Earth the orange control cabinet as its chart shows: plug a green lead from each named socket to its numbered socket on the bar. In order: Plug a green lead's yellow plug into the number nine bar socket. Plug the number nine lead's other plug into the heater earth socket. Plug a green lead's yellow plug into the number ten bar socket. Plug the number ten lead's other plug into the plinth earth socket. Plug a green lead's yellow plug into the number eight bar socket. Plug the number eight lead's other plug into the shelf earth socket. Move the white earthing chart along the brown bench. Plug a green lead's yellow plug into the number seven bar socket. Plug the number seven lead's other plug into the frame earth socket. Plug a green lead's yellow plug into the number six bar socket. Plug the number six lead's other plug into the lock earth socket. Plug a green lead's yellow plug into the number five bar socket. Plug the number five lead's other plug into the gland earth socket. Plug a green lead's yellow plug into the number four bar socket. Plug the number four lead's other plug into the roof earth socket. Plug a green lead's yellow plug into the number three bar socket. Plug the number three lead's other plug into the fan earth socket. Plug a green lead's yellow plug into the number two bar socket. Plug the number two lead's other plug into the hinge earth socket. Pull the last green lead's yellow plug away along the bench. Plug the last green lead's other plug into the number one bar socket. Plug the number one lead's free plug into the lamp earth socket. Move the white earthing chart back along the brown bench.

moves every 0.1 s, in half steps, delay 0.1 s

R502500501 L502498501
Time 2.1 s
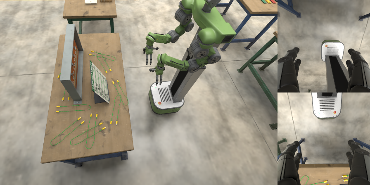C561 R543786508500600500515500401126t518426647i518574647m482574647r482426647e604749548 L562786450500600500485500599126t518574647i518426647m482426647r482574647e635748457

R502494501 L502494501
R502480501e500482500 L502482501e500482500
R502462501e500466500 L502464501e500466500
R502450501e500454500 L502450501e498458499
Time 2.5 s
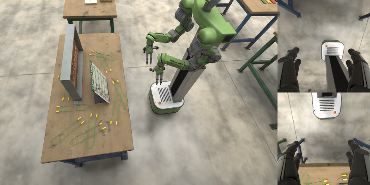C561 R543782508500600500515500401126t518426647i518574647m482574647r482426647e603745548 L562782450500600500485500599126t518574647i518426647m482426647r482574647e635744457

R502450501e500450500 L502448501e498456499
R502452501e500452500 L502452501e498454499
R502454501e500454500 L502454501e500454500
R502456501e500458500 L502456501e502454501
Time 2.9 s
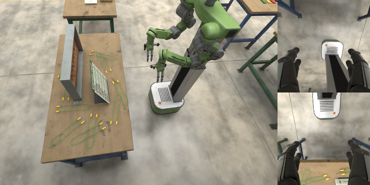C561 R543770508500600500515500401126t518426647i518574647m482574647r482426647e603735548 L562770450500600500485500599126t518574647i518426647m482426647r482574647e635734457

R502468501e502466501 L501466502e502460501
R502484501e502482501 L501484502e502478501
hold
hold
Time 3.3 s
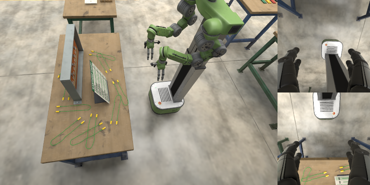C561 R543767508500600500515500401126t518426647i518574647m482574647r482426647e604730548 L562767450500600500485500599126t518574647i518426647m482426647r482574647e635729457

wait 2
E499500
E489503
E475506
E467509
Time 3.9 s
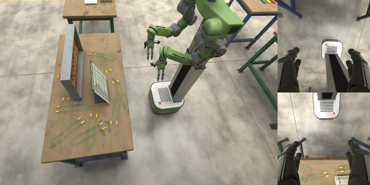C561 R543767508500600500515500401126t518426647i518574647m482574647r482426647e603730548 L562767450500600500485500599126t518574647i518426647m482426647r482574647e635729457

E474507
hold
hold
hold
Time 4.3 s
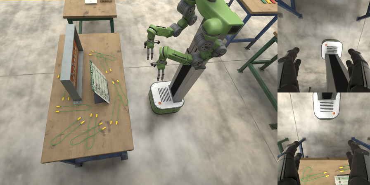C561 R543767508500600500515500401126t518426647i518574647m482574647r482426647e603730548 L562767450500600500485500599126t518574647i518426647m482426647r482574647e635729457

hold
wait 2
R493504529500492498500t500503500i500498500m500498500r500502500 L501504482486508500500t500497500i500503500m500503500r500497500
R482512562499482496500t500508500i500492500m500492500r500508500 L500510464469518501500t500492500i500509500m500509500r500491500
R471518593497472493500t500512500i500488500m500488500r500512500 L498514445453526501500t500488500i500512500m500512500r500488500
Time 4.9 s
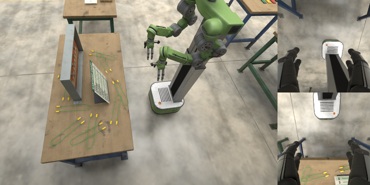C561 R542768512501600500519500402126t518428647i518572647m482572647r482428647e604730549 L562768447500600493489507599126t518572647i518428647m482428647r482572647e636729457

R462520612499464494500t500510500i500489500m500489500r500511500 L493514430441532499500t500490500i500511500m500511500r500489500
R455520619501462492500t500507500i500489500m500489500r500510500 L487508425436536496500t500492500i500511500m500511500r500489500e501544494
R452518616502462490500t500505500i500489500m500489500r500511500 L483502429434538494500t500494500i500511500m500511500r500489500
R448516615504462488500t500505500i500489500m500489500r500511500 L480496434434538492500t500495500i500511500m500511500r500489500
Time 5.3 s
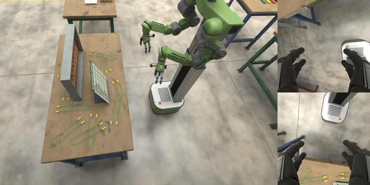C561 R534772535508600499543496410100t518441647i518557647m482557647r482443647e600728552 L560770431495589454512546588099t518559647i518443647m482443647r482557647e637736456

R443512617506460487500t500506500i500489500m500489500r500511500e431492512 L477492442435538490500t500494500i500511500m500511500r500489500e511508496
R441508616506458485500t500507500i500489500m500489500r500511500 L473488451437540488500t500493500i500511500m500511500r500489500
R439504616509458483500t500508500i500489500m500489500r500511500 L472488461439542487500t500492500i500511500m500511500r500489500
R441498618513456484500t500509500i500489500m500489500r500511500 L469488475439542487500t500491500i500512500m500512500r500488500
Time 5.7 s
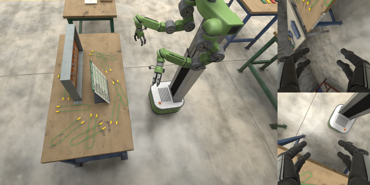C561 R522775560519598505567491426078t518449647i518543647m482543647r482456647e584724555 L554767419483561422538577552077t518550647i518457647m482457647r482543647e640739454

R441490616515456482500t500509500i500495500m500495500r500505500 L470492485440542485500t500491500i500512500m500512500r500488500
R446478615519454479500t500509500i500495500m500495500r500505500 L468496497440544481500t500491500i500506500m500506500r500494500
R452464614523452479500t500509500r500504500 L467502507443544479500t500490500i500506500m500506500r500494500
R469450611525454480500t500503499i500493499m500493499r500507499 L467512517445544477500t500488500
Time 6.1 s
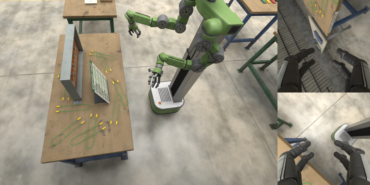C561 R509772589531592526587484454057t518462647i518535647m482535647r482465647e566714561 L545765416460524412559581496052t518537647i518469647m482469647r482531647e644742452

R485436609525456480500t500513497i500478494m500478494r500522494 L470522526445546475500t500496499i500508498m500508498r500492498
R504426606523460481500t500501500i500498500m500498500r500502500 L472534536448546472500t500487496i500522493m500522493r500478493
R517420602521466483500t500501501i500506501m500506501r500494501 L475544545450546470500t500497499i500503499m500503499r500497499
R525422601516470486500 L482558552452546468500t500489498i500510498m500510498r500490498
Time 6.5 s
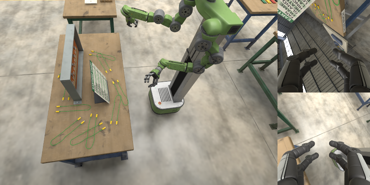C561 R508759609533583546594477475041t518468646i518525645m482525645r482475645e564707565 L538770423438505421564561453027t518526645i518483643m482483643r482517643e648744450

R527424601510474487500 L487570557453548466500t500503502i500488503m500488503r500512503
R527430597504478488500 L497586560455548463500
R524438591501482492500 L505598559457546461500
R519452574499486494500 L517612559458546459500i500496501m500496501r500504501
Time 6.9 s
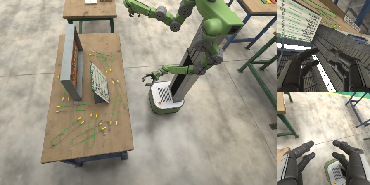C561 R514743633530578556595469492049t518467647i518532646m482532646r482468646e567703571 L535788438414501449550518415038t518527646i518473646m482473646r482527646e651746449

R512466550499492496500 L529622559460546457500
R506482525500496498500 L544630553462546456500
L555634547464544456500
L569636541469542455500
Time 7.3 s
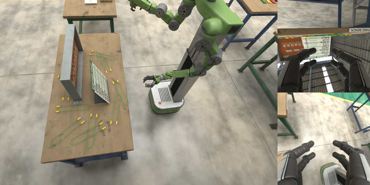C561 R515739641529578556594467496049t518467647i518532646m482532646r482468646e567701574 L541812449405516473525484404040t518528647i518472647m482472647r482528647e653748448

L577632536471540455500
L586628530473538455500
L593622525475536456500
L602618518476536456500
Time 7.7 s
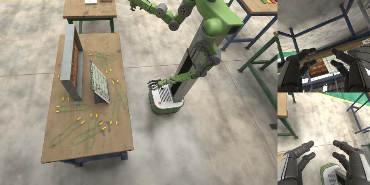C561 R515739640529577556594467496049t518467647i518532646m482532646r482468646e567701574 L557841457410542493489461409040t518528647i518472647m482472647r482528647e654750447

L609612513478534456500
Re500498500 L616606508480532456500e513508508
Re500496500 L621598505482530459500e513510510
L625592501482530457500e506506503
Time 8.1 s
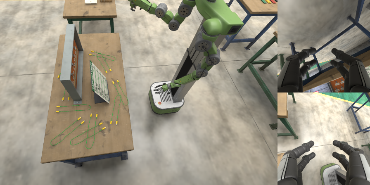C561 R515739640529577556594467496049t518467647i518532646m482532646r482468646e567701574 L581865459427568504455455423040t518528647i518472647m482472647r482528647e657752449

L632584498482530457500
L637576493484530457500
L639568489484528457500
L642558486487528455500
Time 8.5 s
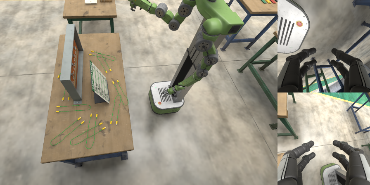C561 R515739640529577556594467496049t518467647i518532646m482532646r482468646e567701574 L610883458452587507428465441040t518528647i518472647m482472647r482528647e658754449

L644550484487526455500
L647540480487526455500
L649532479489526456500
Re493548503 L651522477489528454500e500504498
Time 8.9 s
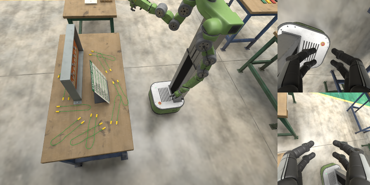C561 R515739640529577556594467496049t518467647i518532646m482532646r482468646e567701574 L642893454483598504410486459040t518528647i518472647m482472647r482528647e660755450

L650512475491528454500
L643500476491526456500
L627492477492522460500
L602490481493518467500
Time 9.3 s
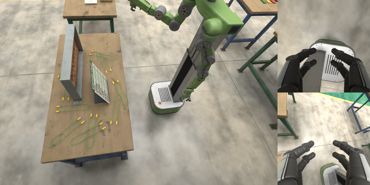C561 R515739640529577556594467496049t518467647i518532646m482532646r482467646e566707575 L674895449515599497403514478040t518528647i518472647m482472647r482528647e660757451

L569492486495512477500
L535494493498506488500
L510498498
hold
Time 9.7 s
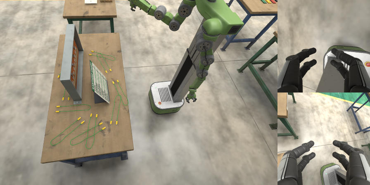C561 R515739640529577556594467496049t518467647i518532646m482532646r482467646e566707575 L687893446528596493405527485040t518528647i518472647m482472647r482528647e659757452

hold
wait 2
R502498498
R504498499
hold
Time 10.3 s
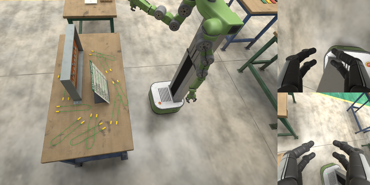C561 R515739640529577556594467496049t518467647i518532646m482532646r482467646e566707575 L687893446529596493405527485040t518528647i518472647m482472647r482528647e659757452

R502498498
hold
hold
B501501500
B503505501
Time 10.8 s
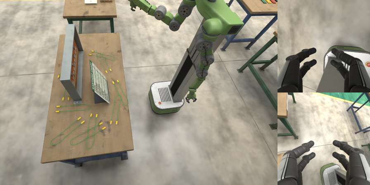C561 R515738640529577556594467496049t518467647i518532646m482532646r482467646e566707574 L687893446529596493405527485040t518528647i518472647m482472647r482528647e659757452

B506511503
B510516504
B514522505
B517527506
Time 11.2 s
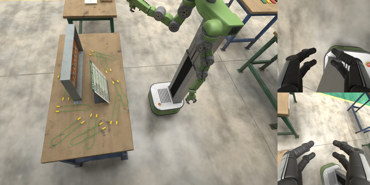C561 R512738632528578556594467497049t518467647i518532646m482532646r482467646e562707567 L685893440528596493405527484040t518528647i518472647m482472647r482528647e657757445

B520533508
B522537509
B525542510
B528546511
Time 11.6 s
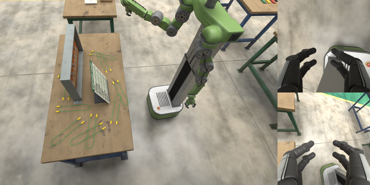C561 R501739612527577557594467500049t518467647i518532646m482532646r482467646e554707548 L679893424529596494406527481040t518528647i518472647m482472647r482528647e651757429

B530550512
B532553513
B534556514
B535559514
